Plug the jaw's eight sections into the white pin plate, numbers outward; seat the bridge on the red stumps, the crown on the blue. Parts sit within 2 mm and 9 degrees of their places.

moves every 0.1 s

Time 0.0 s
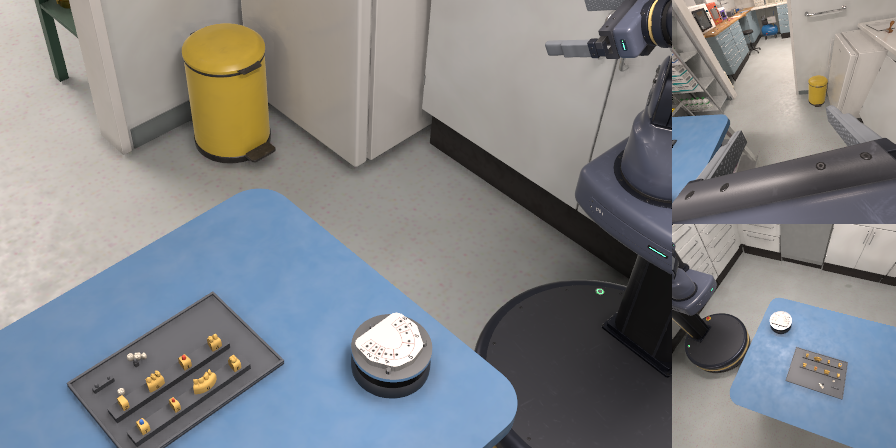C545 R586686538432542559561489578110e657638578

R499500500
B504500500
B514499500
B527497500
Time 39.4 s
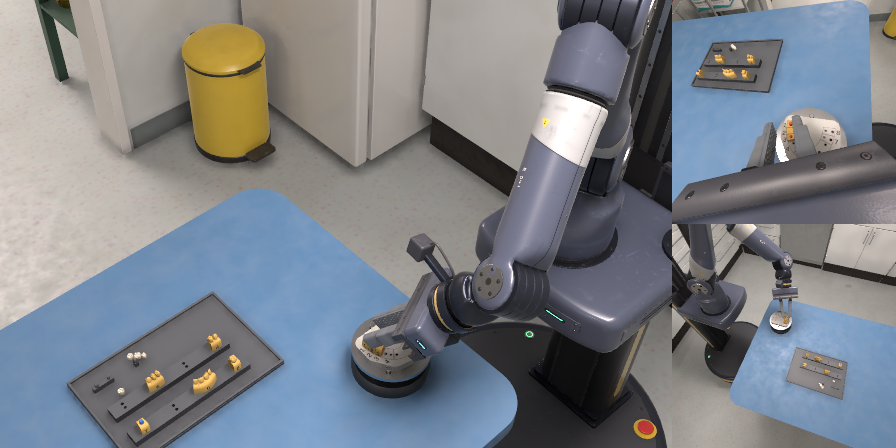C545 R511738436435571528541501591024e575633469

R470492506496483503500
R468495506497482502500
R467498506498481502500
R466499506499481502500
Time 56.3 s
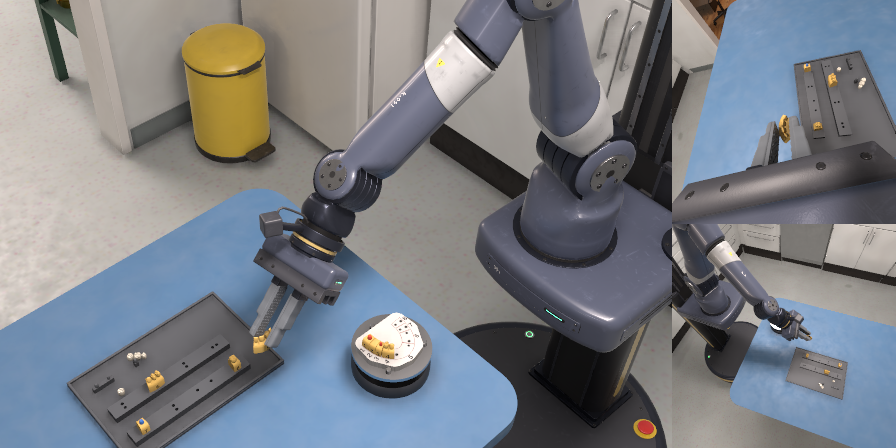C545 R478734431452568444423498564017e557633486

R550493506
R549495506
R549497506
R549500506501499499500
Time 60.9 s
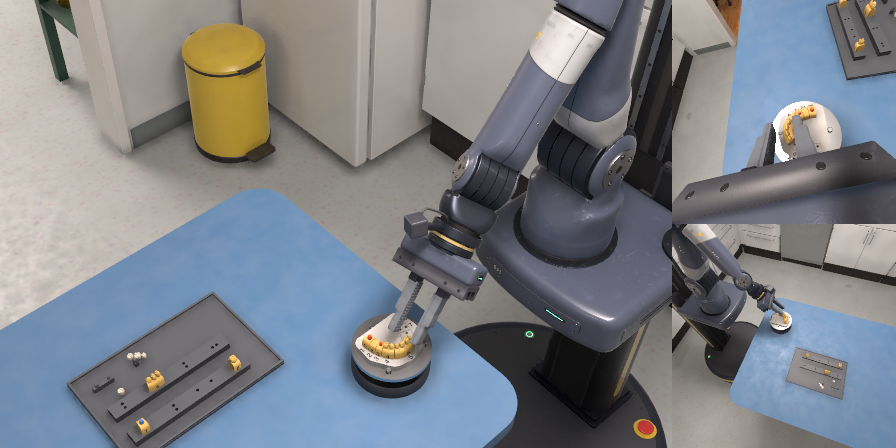C545 R521739435455572447423499563025e582626494

R472490498497504501500
R460493497497505500500
R452495497497505500500
R449496497498504500500
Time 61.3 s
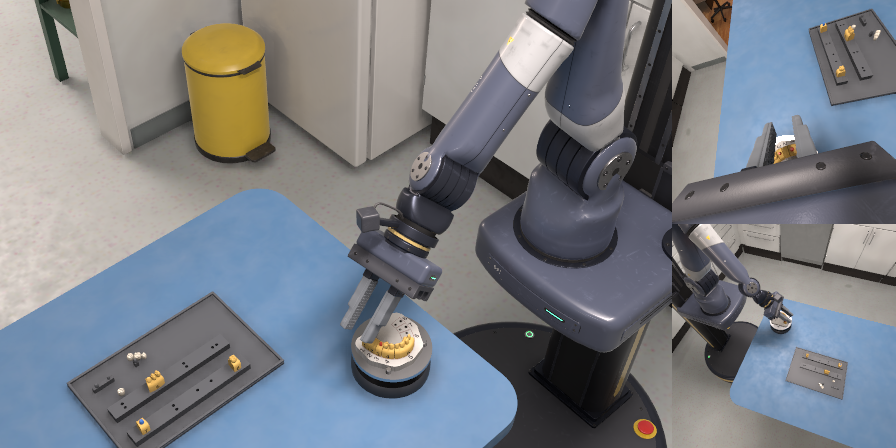C545 R505737434452569447427501568025e575627491

R448497496498503500500
R448499496498503500500
R448500496499503500500
R449501497
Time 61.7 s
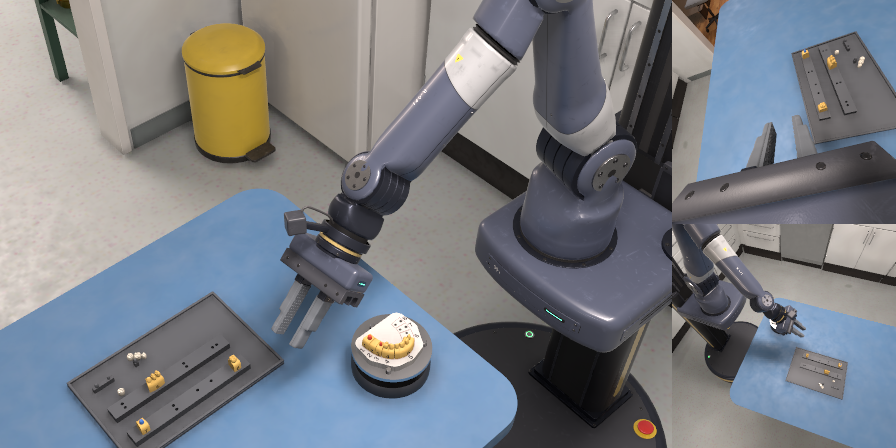C545 R480737432450569447430503571025e561631487

R448503497500502500500
R448504496500502501500
R449506496501502501500
R450508496502502501500
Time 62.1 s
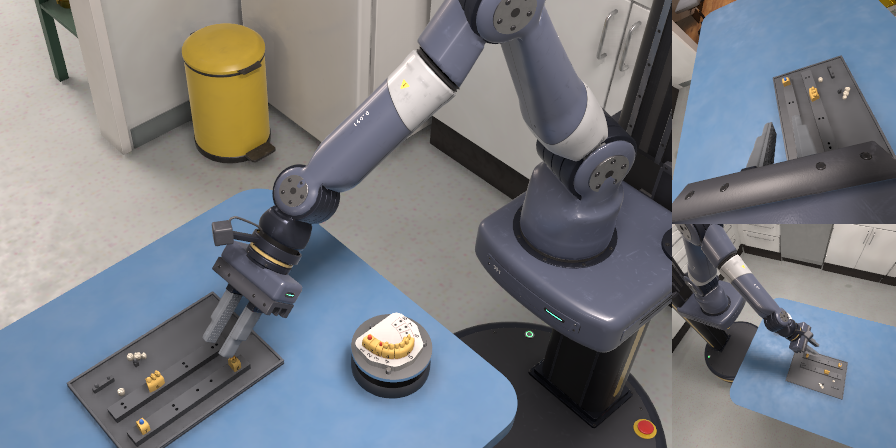C545 R457739431448569450432502573025e547639483

R451510496502502501500
R456513497502501501500
R463515498502501500500
R474515498502501500500
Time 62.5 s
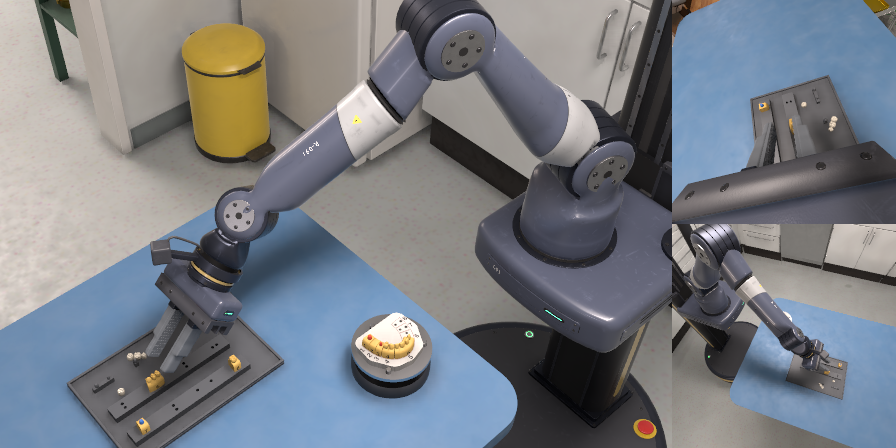C545 R439746430447571453433500574025e533650480

R483514499502501500500
R492508499
R498502500
hold
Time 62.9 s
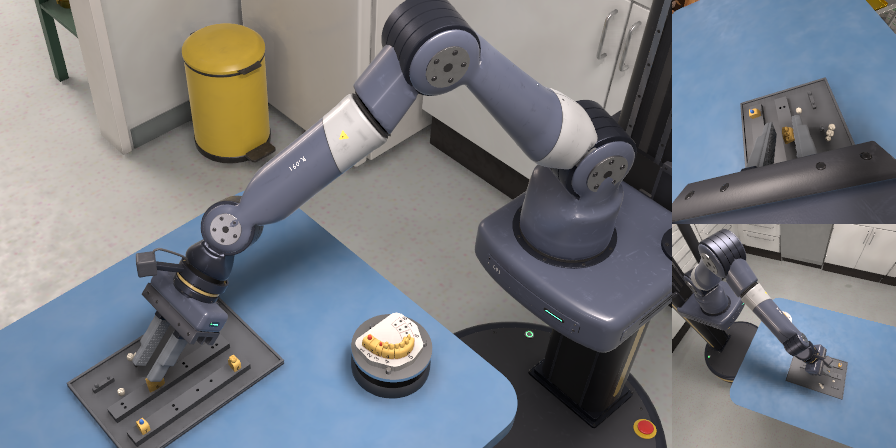C545 R435749429447572454434499575025e529654478

hold
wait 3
R502498501
hold
hold
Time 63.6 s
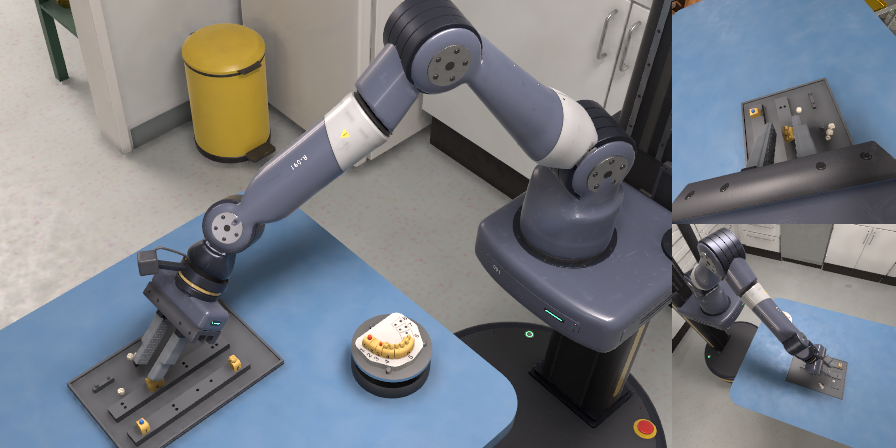C545 R436749429447572454434499575025e529654478

hold
R501508500
R501516500
R501517501
R501511501
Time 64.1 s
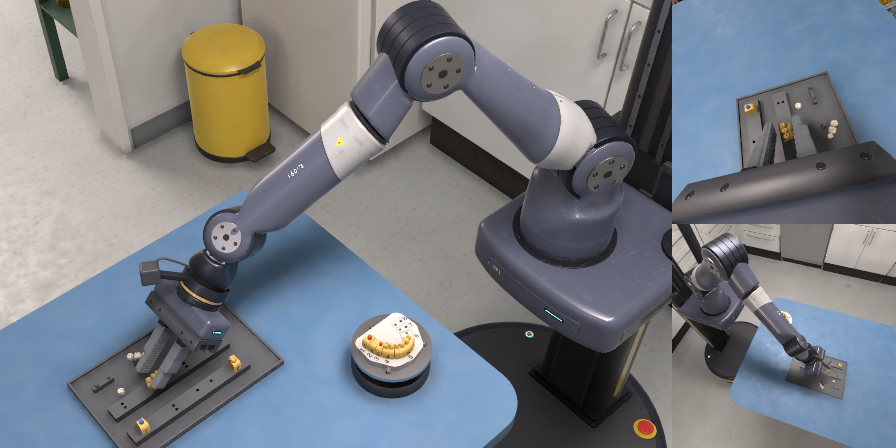C545 R436753429447572454434499575025e527657477

R501505501
hold
hold
hold
R501499501500500500495
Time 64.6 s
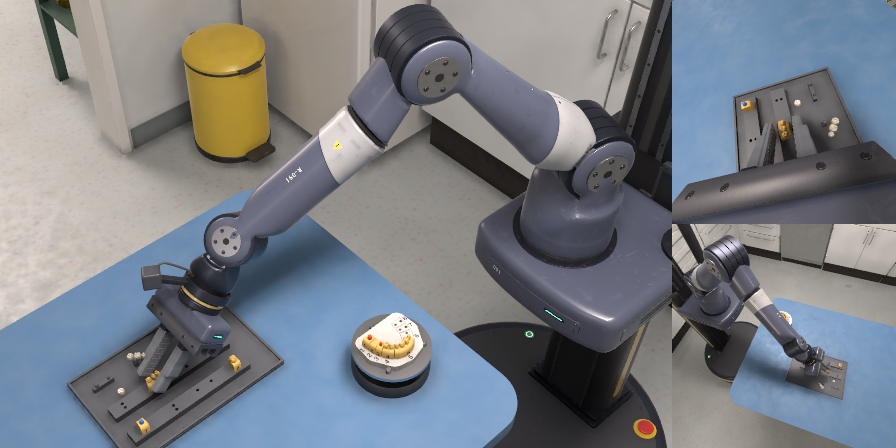C545 R436756429447572454434499575025e527657477

hold
R500499500500500500495
R500499500
R501499501500500500495
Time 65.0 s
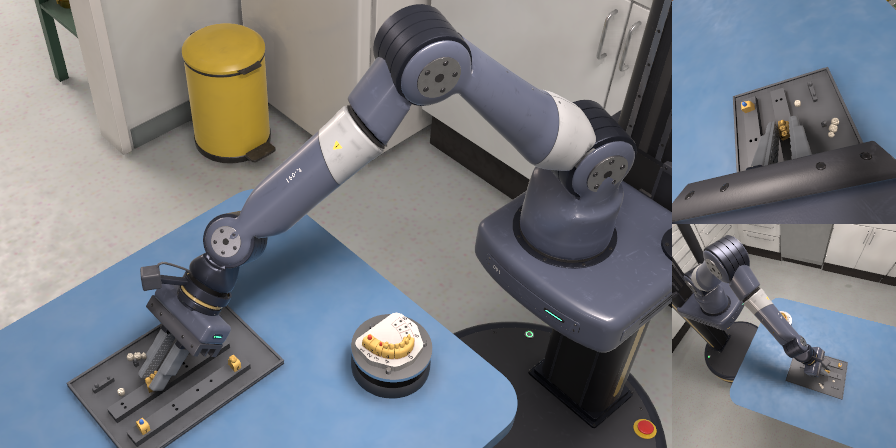C545 R436756429447572454434499575016e527657477

R501499501
R501499501500500500495
R501499500500500500504
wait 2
R500499501
hold
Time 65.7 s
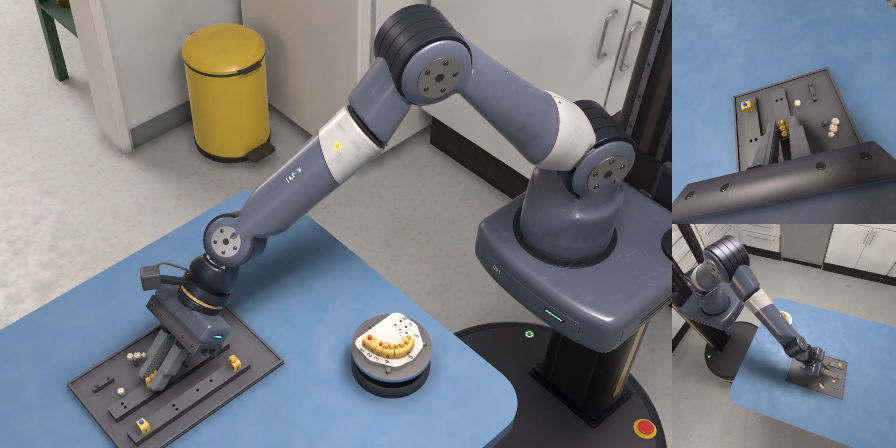C545 R436756429447572455434499575016e527657477

hold
R501494501
R501489501
R501484500
